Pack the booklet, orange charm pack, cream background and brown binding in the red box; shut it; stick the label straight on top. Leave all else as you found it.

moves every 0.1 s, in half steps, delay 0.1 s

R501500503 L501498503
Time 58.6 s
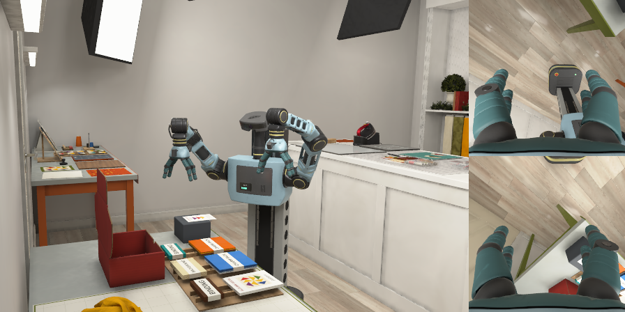C508 R443590716500600500591500458112t519434631i519566631m481566631r481434631e446555791 L543578682500600500409500542112t519566631i519434631m481434631r481566631e591549736

R501496503 L501496503
R501486503e501490496 L501486503e497490497
R499474502e501476496 L499474502e497476497
R499460504e501460498 L499460502e497460497
R501448504e501454496 L501448503e494452498
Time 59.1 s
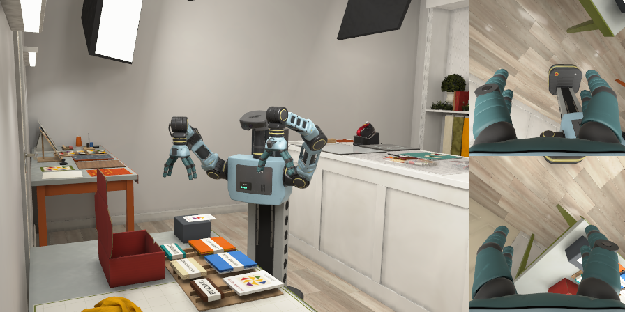C508 R443587716500600500591500458112t519434631i519566631m481566631r481434631e446552790 L543575682500600500409500542112t519566631i519434631m481434631r481566631e591545736

R501436503e504452493 L501436503e490450499
R501438503e504452493 L501438503e492450499
R499444502e504452495 L501444503e494450498
R499450502e501452496 L501450503e497450497
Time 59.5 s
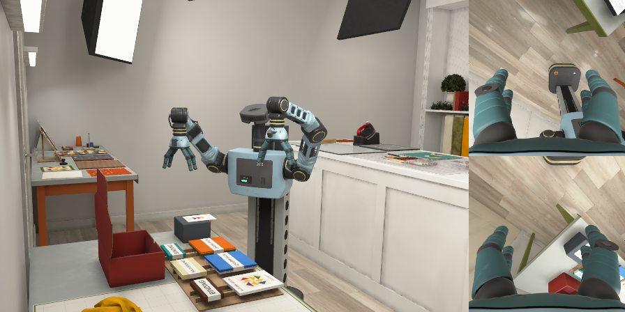C508 R443577717500600500591500458112t519434631i519566631m481566631r481434631e446542790 L543564682500600500409500542112t519566631i519434631m481434631r481566631e590536736

R501450503e501452496 L499450504e497450497
R501448503e501452496 L499448504e497450497
R501448503e501450496 L501448503e497450497
R501446503e501450496 L501446503e494450498
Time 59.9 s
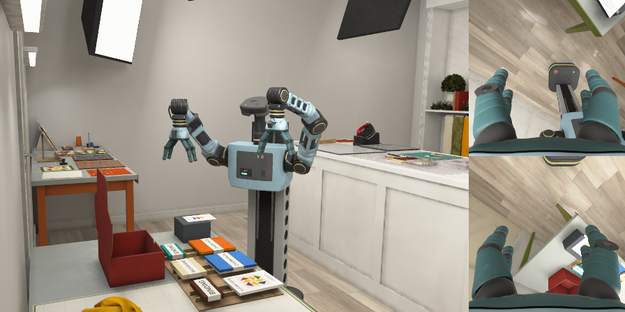C508 R443568716500600500591500458112t519434631i519566631m481566631r481434631e446533790 L543555682500600500409500542112t519566631i519434631m481434631r481566631e590527736

R501448503e501452496 L501446503e496450499
R501446503e501452496 L501446503e494450498
R499448504e501452496 L501448503e497450497
R499448504e501452496 L499450502e497450497
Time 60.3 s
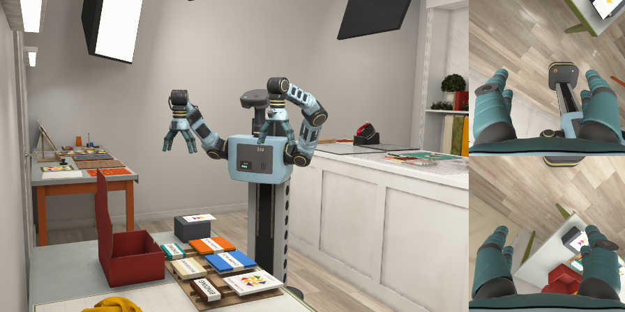C508 R443558716500600500591500458112t519434631i519566631m481566631r481434631e446524790 L543545682500600500409500542112t519566631i519434631m481434631r481566631e590518736

R501450504e501450496 L499450504e497450497
R501454503e499452497 L501454504e499450497
R501464503e496454501 L501462503e505454497
R501476503e496470499 L501476503e503470497
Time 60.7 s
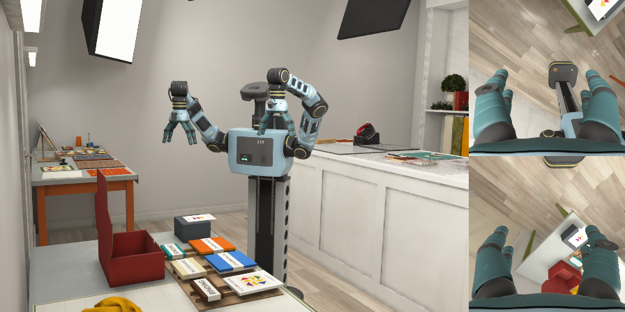C508 R443550716500600500591500458112t519434631i519566631m481566631r481434631e446515790 L543537682500600500409500542112t519566631i519434631m481434631r481566631e590508736

Re499486497
hold
R499498502
hold
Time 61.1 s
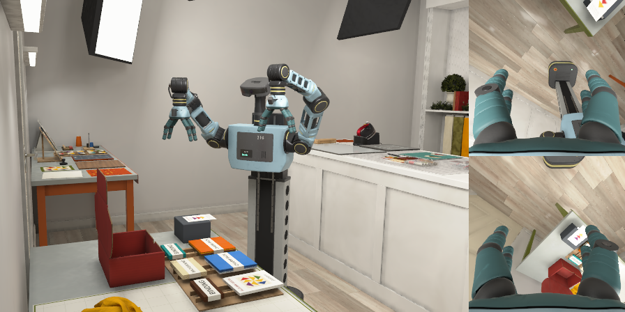C508 R443548716500600500591500458112t519434631i519566631m481566631r481434631e445513791 L543535682500600500409500542112t519566631i519434631m481434631r481566631e591506736

hold
hold
B501501499
B504504497
B508509493
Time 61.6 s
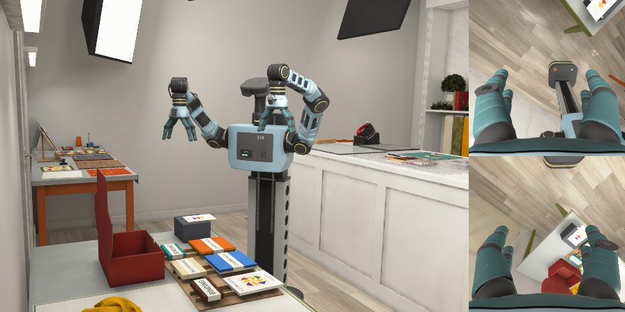C508 R443548716500600500591500458112t519434631i519566631m481566631r481434631e446513790 L543535682500600500409500542112t519566631i519434631m481434631r481566631e591506735

B512515490
B516519487
B520523483
B523528480
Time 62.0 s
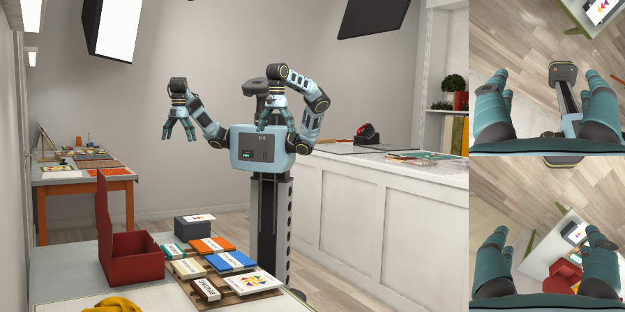C508 R443548711500600500589500455112t519434631i519566631m481566631r481434631e449513784 L542535673500600500411500545112t519566631i519434631m481434631r481566631e591507723

B527532477
B530535474
B534539471
B537542469
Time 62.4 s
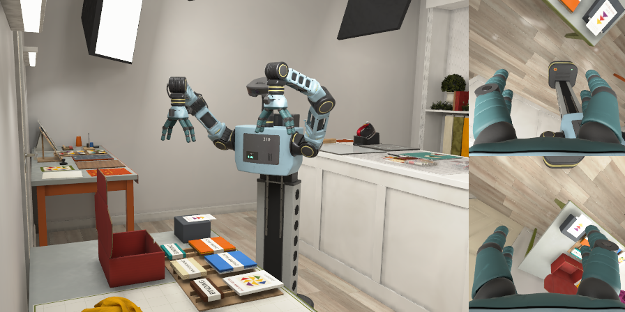C508 R443548702500600500586500448112t519434631i519566631m481566631r481434631e454513773 L538535656500600500415500552112t519566631i519434631m481434631r481566631e592507701

R502500501 B539545467
B541547465
B543550464
B545551463
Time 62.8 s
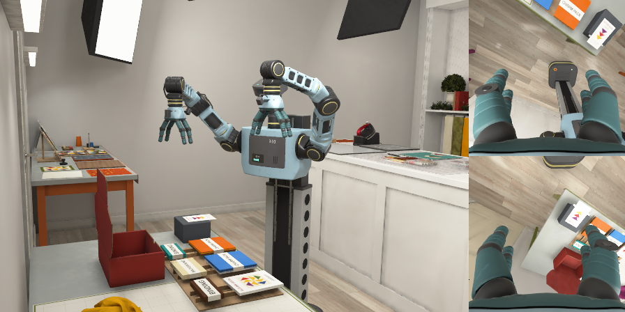C508 R441548685500600500579500438112t519434631i519566631m481566631r481434631e460513757 L531535629500600500421500562112t519566631i519434631m481434631r481566631e589507671

B547552461
B548553460
B548554460
B547554460
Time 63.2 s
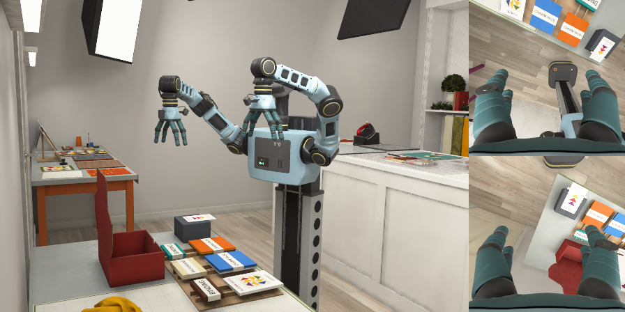C508 R437548669500600500571500429112t519434631i519566631m481566631r481434631e465513738 L519535602500600500429500571112t519566631i519434631m481434631r481566631e583507636

B547554460
B547553461
B546552462
B544551463
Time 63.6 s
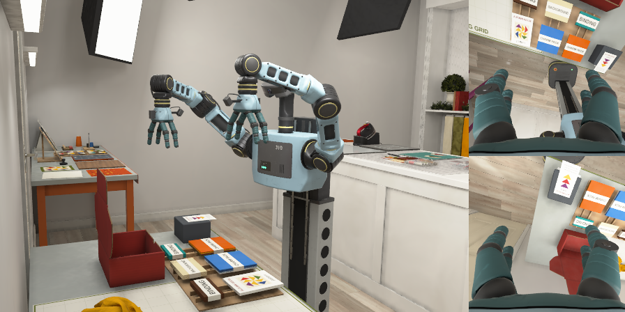C508 R432548655500600500563500422112t519434631i519566631m481566631r481434631e467513718 L507535580500600500437500578112t519566631i519434631m481434631r481566631e572506604

B543549464
B541546466
B538543468
B535541470
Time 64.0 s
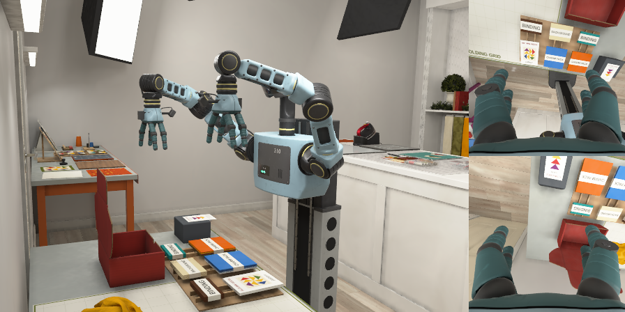C508 R425548641500600500554500416112t519434631i519566631m481566631r481434631e467513701 L492535559500600500446500584112t519566631i519434631m481434631r481566631e559506576

B532538472
B529534475
B526529478
B522525482
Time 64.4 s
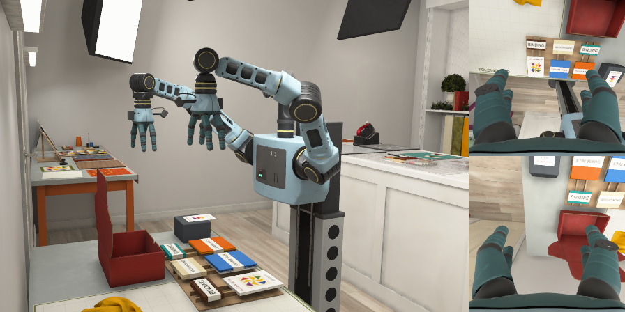C508 R420548632500600500547500412112t519434631i519566631m481566631r481434631e466513689 L479535544500600500453500588112t519566631i519434631m481434631r481566631e548506557

B518521485
B514517488
B510513491
B506508494
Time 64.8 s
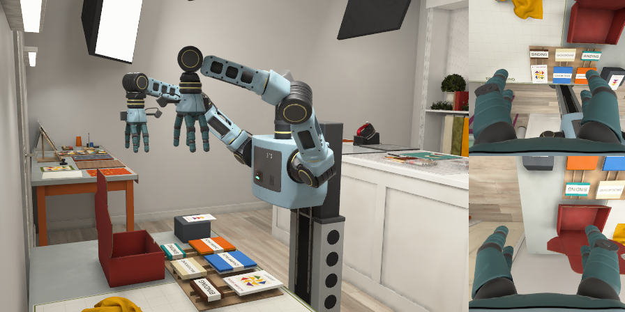C508 R416548627500600500543500410112t519434631i519566631m481566631r481434631e465513683 L471535537500600500457500590112t519566631i519434631m481434631r481566631e542506547

B503503498
B508502500
B519506500
B530510500
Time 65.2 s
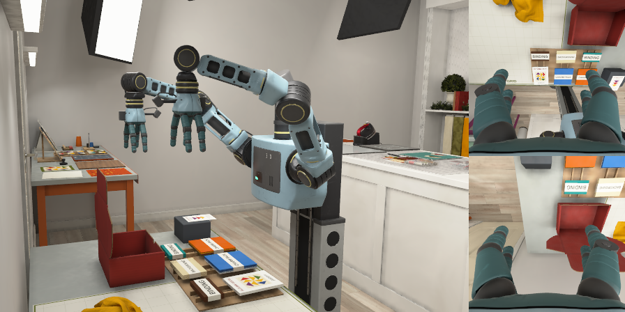C508 R415547626500600500542500409112t519434631i519566631m481566631r481434631e462513679 L470534535500600500458500591112t519566631i519434631m481434631r481566631e538506544

B538513500
B543515500
B542515500
B537513501
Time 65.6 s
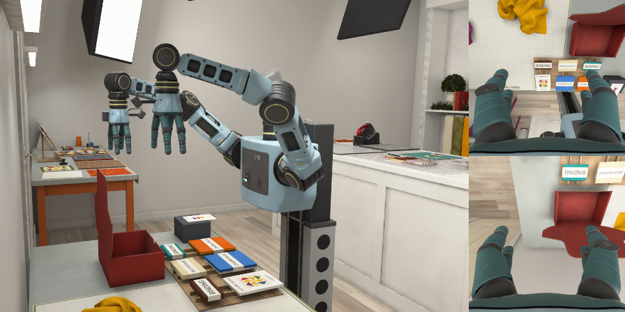C508 R400548612501600500542500409112t519434631i519566631m481566631r481434631e449513666 L455535521501600500458500591112t519566631i519434631m481434631r481566631e525507531

B528510500
B517506500
hold
hold
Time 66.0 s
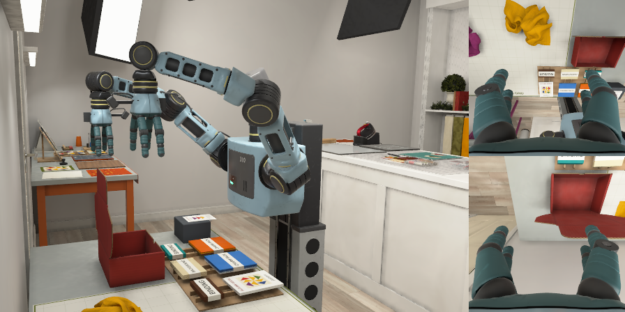C508 R392548604500600500542500409112t519434631i519566631m481566631r481434631e443512660 L447535513500600500458500591112t519566631i519434631m481434631r481566631e520506524

hold
hold
hold
hold
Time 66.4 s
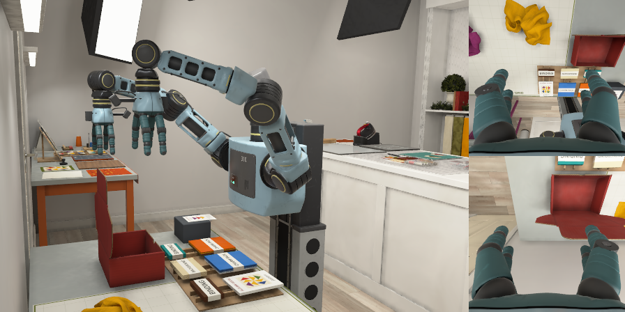C508 R393548605500600500543500410112t519434631i519566631m481566631r481434631e443513660 L448535515500600500458500591112t519566631i519434631m481434631r481566631e519506525

hold
hold
R505498504 L505498504
hold
